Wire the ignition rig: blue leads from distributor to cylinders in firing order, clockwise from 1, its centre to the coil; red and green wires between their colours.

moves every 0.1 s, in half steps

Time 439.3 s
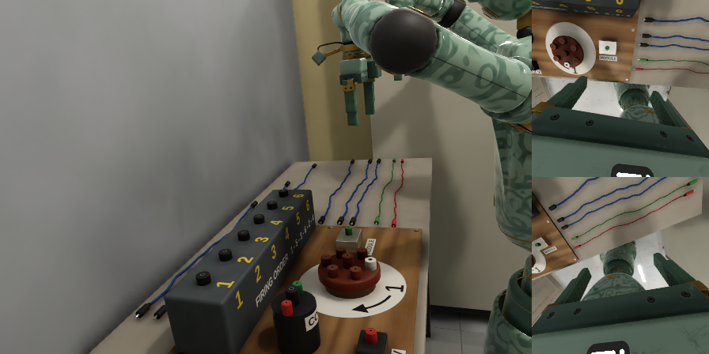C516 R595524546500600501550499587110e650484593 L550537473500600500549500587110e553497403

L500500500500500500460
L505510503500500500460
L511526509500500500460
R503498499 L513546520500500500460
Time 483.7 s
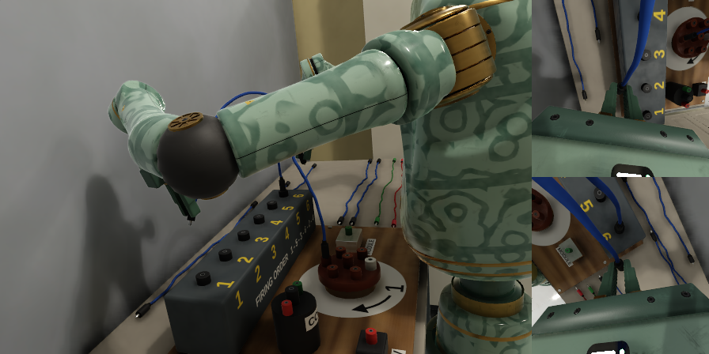C516 R516562498473595482424490564013e584532554 L459562425521596516576494436013e482519355

B470527492
B468530492
B468530491
B470528491
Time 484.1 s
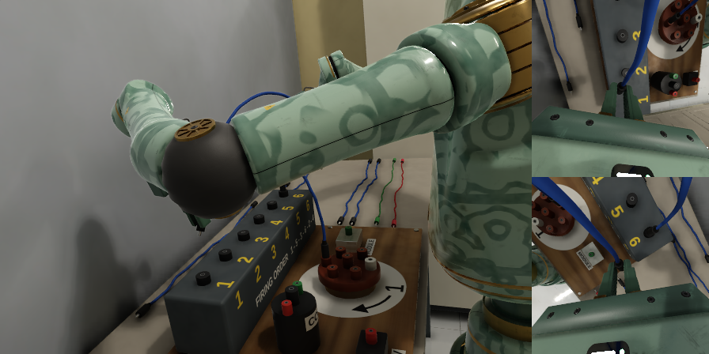C516 R525562482473595483426490566013e594532537 L466562410521596516575494434013e487519341

B474524493
B480518495
B488511497
hold
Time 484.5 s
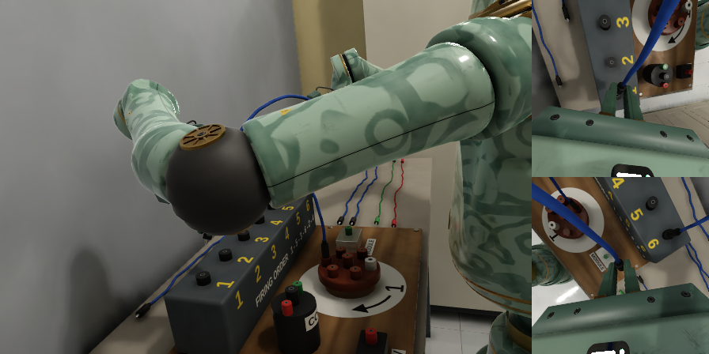C516 R530562473472595484426490567013e600532526 L469562402521596516574495433013e490519331

hold
hold
hold
hold
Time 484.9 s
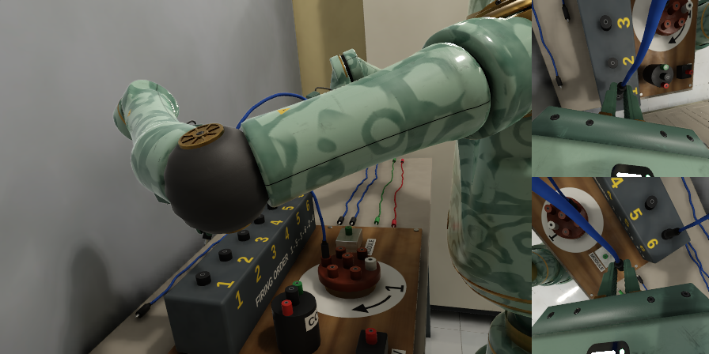C516 R530562474472595483426490567013e600532526 L469562403522596515574494433013e490519331

hold
hold
hold
hold
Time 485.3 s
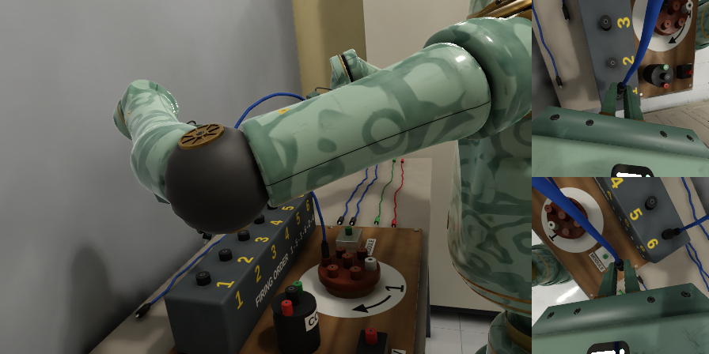C516 R530562474472595483426490567013e600532526 L469562403522596515574494433013e490519331

hold
hold
hold
hold
R500504481496502502500 L505500508504500498500
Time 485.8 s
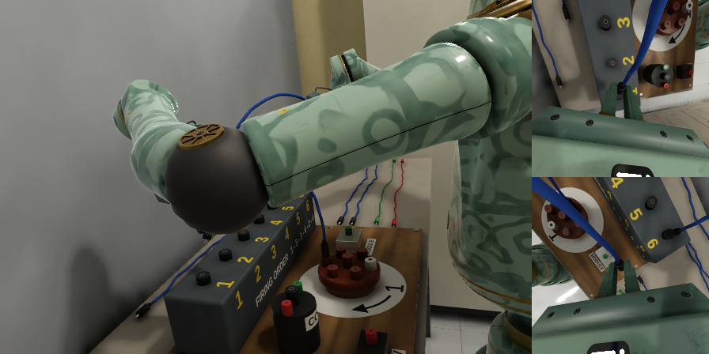C516 R530562474472595483426490567013e600532526 L469562403522596515574494433013e490519331

R498512458491502506500 L507500519509502494500
R495518437486504510500 L510502528512504489500
R493522422482506512500 L514504538517504485500
R493528407481506514500 L517504544521504482500
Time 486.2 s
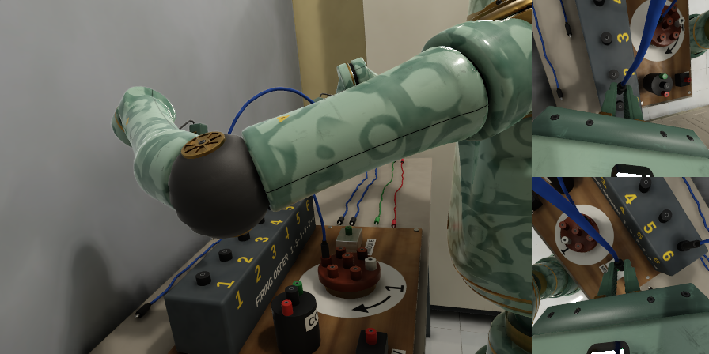C516 R529566461466591476429492570013e598539522 L471563409530593523572495431013e490522334

R491532399480506516500e492574450 L517504547523504484500
R489532395477506516500e497580438 L518504550523504484500
R486532396477508516500e500578433 L520504551522504481500
R484532399477508516500e503574428 L520504551521504482500
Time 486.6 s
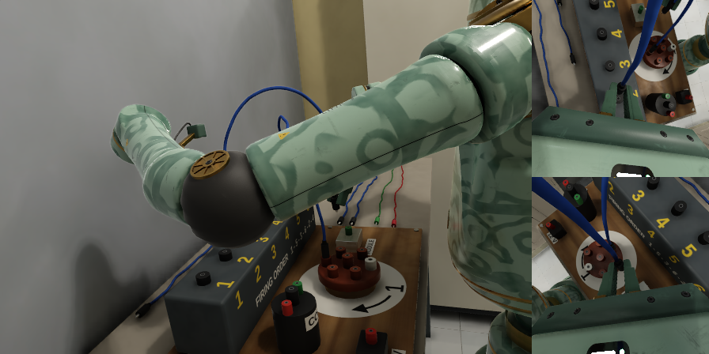C516 R527572441456583465433495574013e596555509 L474564418541584535569497428013e491527340

R481534404479506515500 L521506549520504484500
R478532419482504512500 L518504545518502488500
R479526437489504510500 L516504539514502490500
R482520458494504506500 L513504528
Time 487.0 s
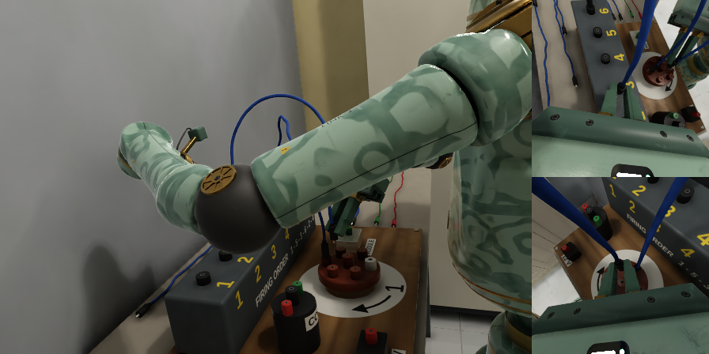C516 R522580420446572456437500578013e597567495 L479565430552572546567499425013e492532346

R487514475 L508502517502500497500
R493506488499500502500 L505500508
R499502497
hold
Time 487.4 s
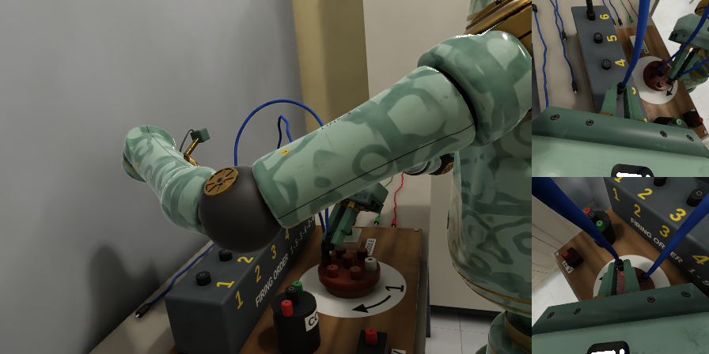C516 R520582417445570455438500578013e597569492 L480566432553571546567499425013e492533348

hold
hold
hold
hold
R500500500 L500498500
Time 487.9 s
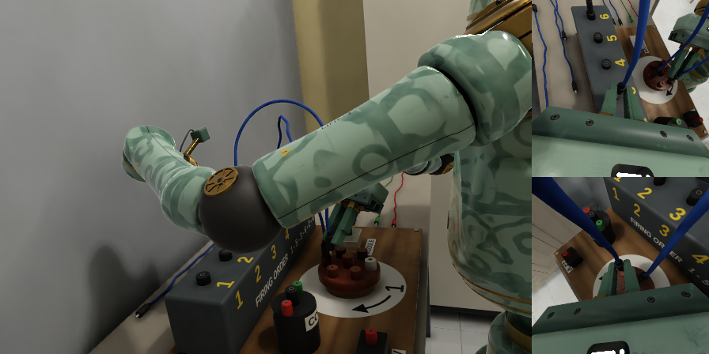C516 R520582417445570456438500578013e597569492 L480566432553571546567499425013e492533348

hold
hold
R500506500 L500506500
R500514500501500498500 L502514501501500503500
R500518500 L502520501
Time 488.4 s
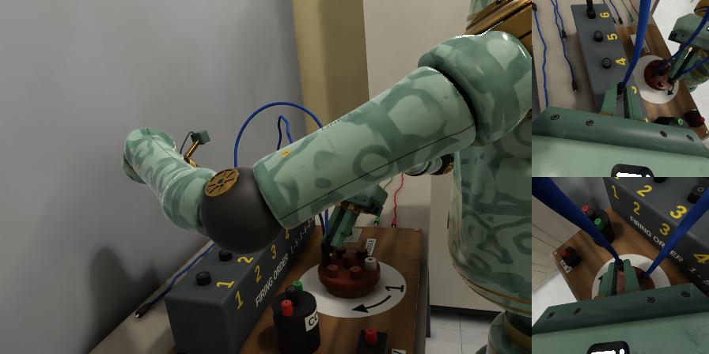C516 R520583417445571456438500578013e597569492 L480567432553571546566499425013e492534348

R500518500 L502518501
R502518501 L500516500
R502516501 L500514500
R501514498 L502512501
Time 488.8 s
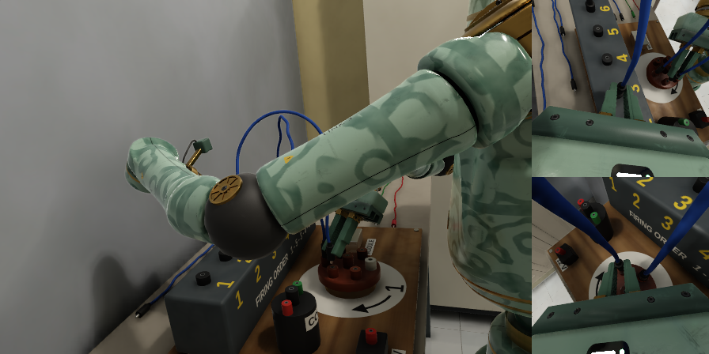C516 R520587417445571456438500578013e599570492 L479571432552571546566500425013e493536349

R501512498 L502510501
R500514500 L500512500
R502516501 L501518498
R502522501 L501524498
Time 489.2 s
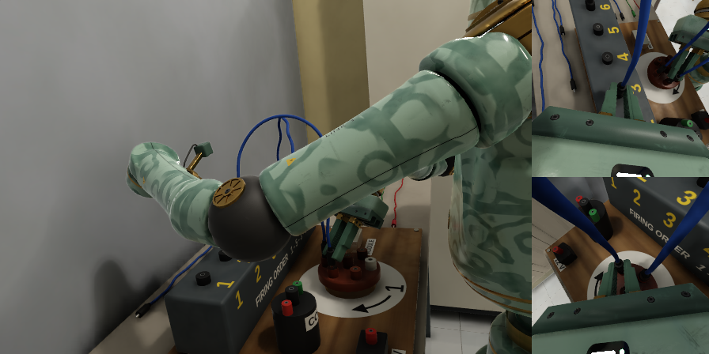C516 R520589417444570456438500578013e600570491 L480573433553571547567500425013e494536349

R500528500 L501530498
R499532502 L500534500
R499538502 L500540500
L500538500
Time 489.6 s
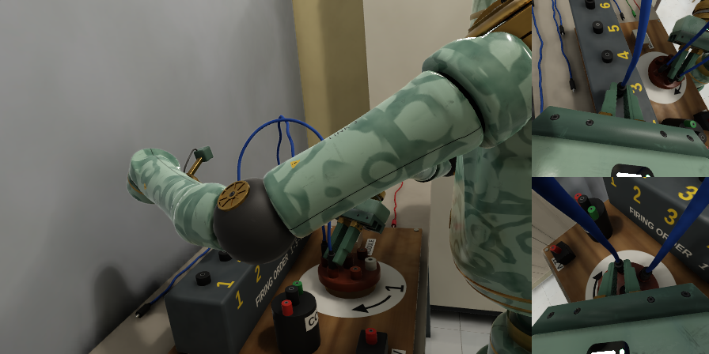C516 R520591417443568455438499578013e602571492 L480574432553570548567501425013e494538350

L500532500493500503500
hold
hold
hold
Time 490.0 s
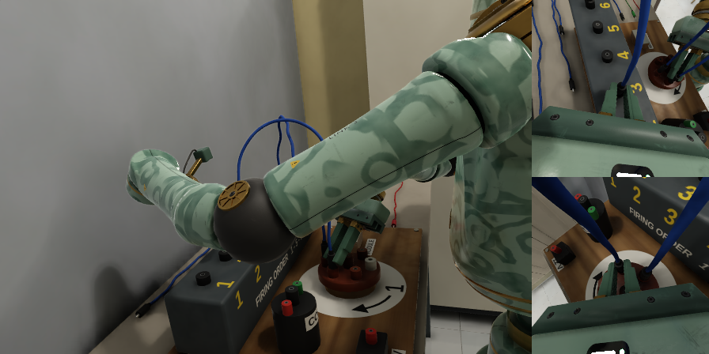C516 R520591417443568455438500578013e602571492 L480574433553570548567500425013e494538350

hold
R500522500 L500522500
R500512500 L500512500
R500504500 L500504500
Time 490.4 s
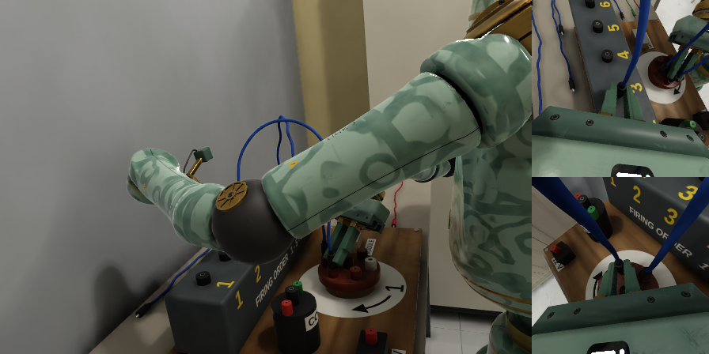C516 R520591417444569455438500578013e602571491 L480575433553570547567500425013e494538350

R500498500 L500496500
R500496500
hold
hold
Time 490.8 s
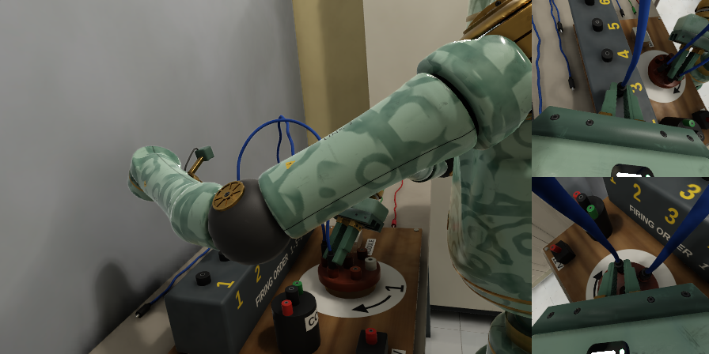C516 R520591417445571456438500578013e600571491 L480575433553572546566499425013e494537349

R502498501500500500510 L500496500500500500510
R502498501500500500508 L500498500500500500508
R506492506 L494494494
R512486510 L489488488
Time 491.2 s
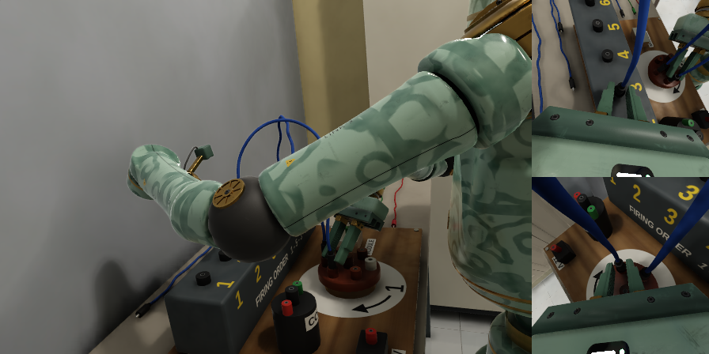C516 R520590417445571456438500578021e601570492 L479574432553572546566499425021e494536349

R522474517 L481474481
R529466521503500499500 L476464478499500502500
R528470530510496495500 L476466482493502510500
R523480538519492489500 L477474488486502517500
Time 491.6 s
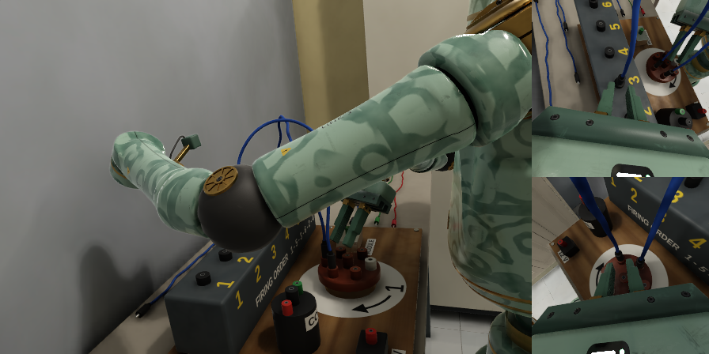C516 R525585421446572457437499578021e602568497 L475568428551573545567499425021e492532348

R522490555525490483500 L477478495482502524500
R524496573529488481500 L478480500480502527500
R525500590530488479500 L478480505477502528500
R524504599530488479500 L477480509477502528500
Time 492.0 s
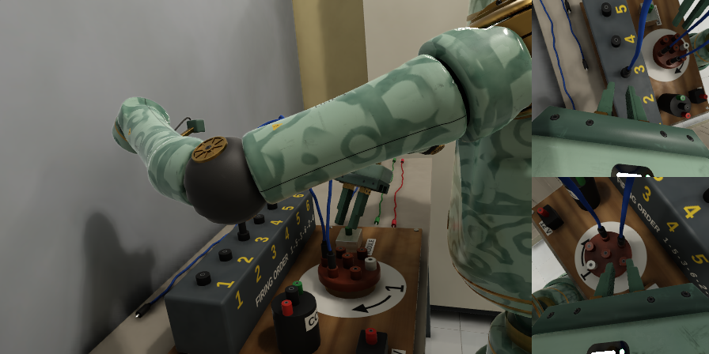C516 R530582438460587470430492571021e597558507 L469562428535588531565501424021e489524351

R520508606532488480500e504448550 L480480513479504529500
R518508612532488480500e508450543 L481480514479504529500
R516508615532488480500e509450541 L483480515479502529500
R512508617532488480500e509454534 L485480519479502529500
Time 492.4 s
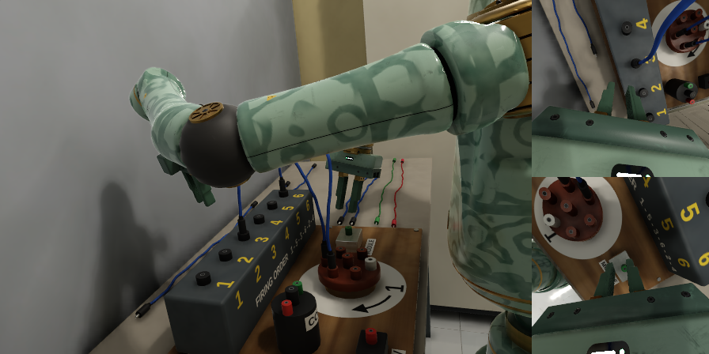C516 R534584458473595486423487563021e599547518 L465559430518597517563502422021e488517359

R508508617530488479500e506458528 L489478521477502528500
R506506613530488479500e503464521 L491476521478502526500
R501504610532488480500 L496478521480502527500
R494502608532488480500 L499476523479504529500
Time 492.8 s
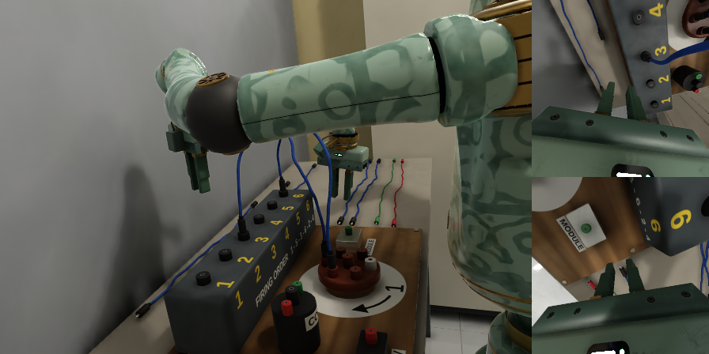C516 R535586484488599507416486552021e600539523 L462554435497600500561502421021e489509369

R489500602531488482500 L503474525479504529500
R486498596531490482500 L507474526480502527500
R483496582530490483500 L509476523481502526500
R479492565525490487500 L511478519483502522500
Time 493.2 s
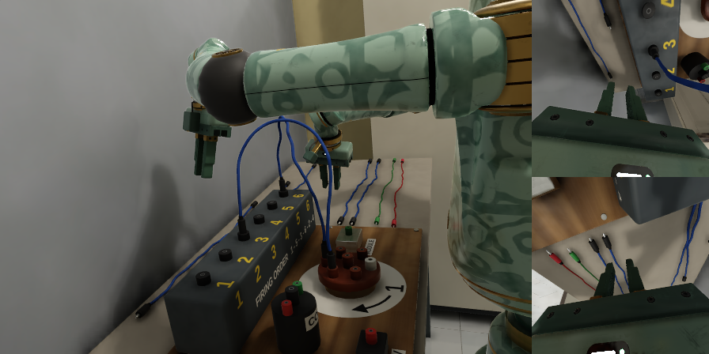C516 R532586506501596529410488541021e596534524 L463548441476596485559502419021e493503380

R482492546518492490500 L512482515487502516500
R487494527513496491500 L511486509492500512500
R492496512508498495500 L505494503496500507500
hold
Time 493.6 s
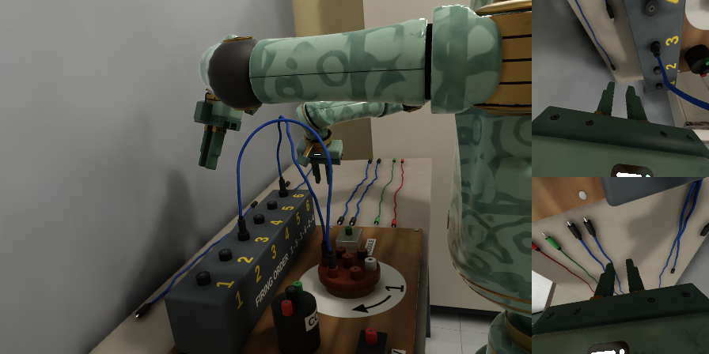C516 R529585515506591541407491535021e592533523 L465545444464591477558502419021e495500385

R500500500
hold
hold
B503495505
B507486514
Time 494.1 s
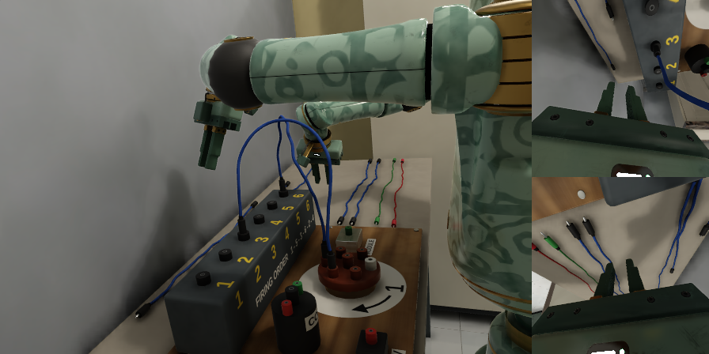C516 R528584515506591541407490535021e592533523 L465545443465591477558502419021e495500386

B512477523
L501500506 B516469529
B519464535
B521461538
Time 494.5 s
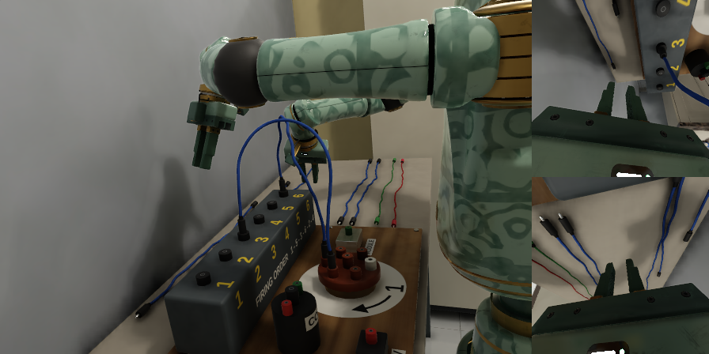C516 R518585523502591541404490527021e581533536 L461545446467591474565502424021e496500390

B522461538
B520463536
B517468532
B514475525
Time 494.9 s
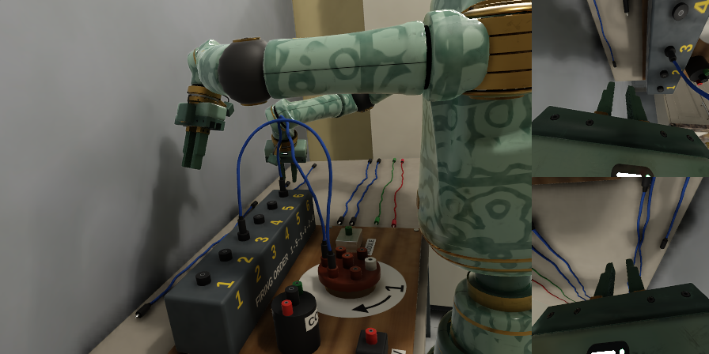C516 R504585531498591541402491516021e565533551 L456545448470591470573502432021e497500396

B509484516
B504493507
hold
hold
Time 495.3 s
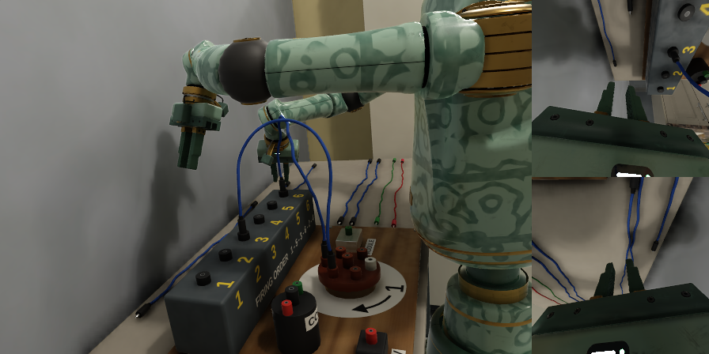C516 R500585532497591541401490513021e560533554 L454545448471591469575502434021e497500398

hold
hold
R488508511506498499509 L500500500500500500509
R474516521512496496500
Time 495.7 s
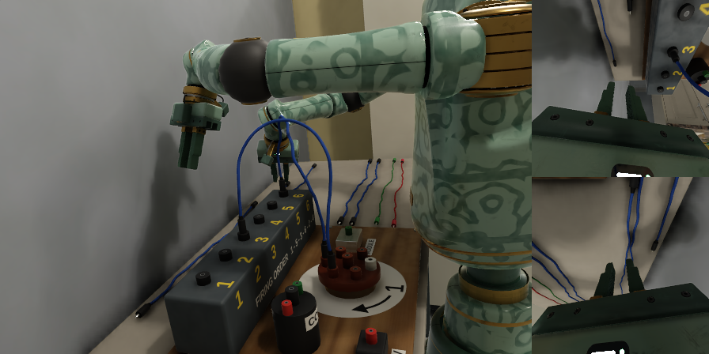C516 R499585533497590543401490512021e560534554 L454545448471591469575502434021e497500398

R460526529519494493500 L501498498
R447534537523490494500
R438538541527488491500 L502500501
R432538539529488492500
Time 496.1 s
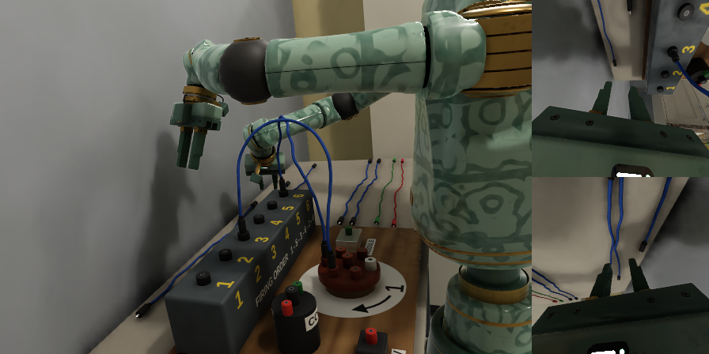C516 R490592540499584555400494506030e552538544 L454545448471591469575502434030e497500398

R436534533526490493500 L503498499500498500500
R447528523520492494500
R462518514516494498500
R476510508510494499500
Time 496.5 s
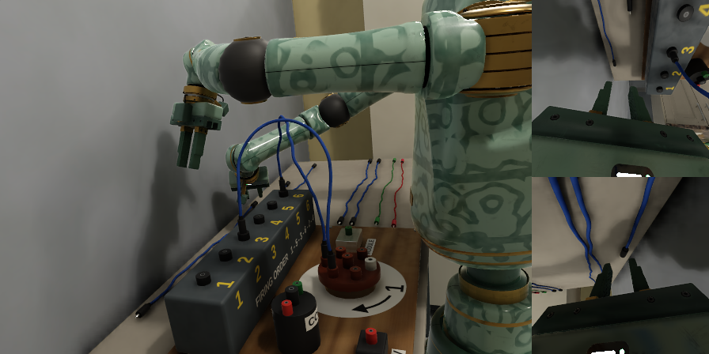C516 R476599546500572569400500499030e543539531 L454545448471591469576502435030e497500398

R486504503
R494500501
hold
hold
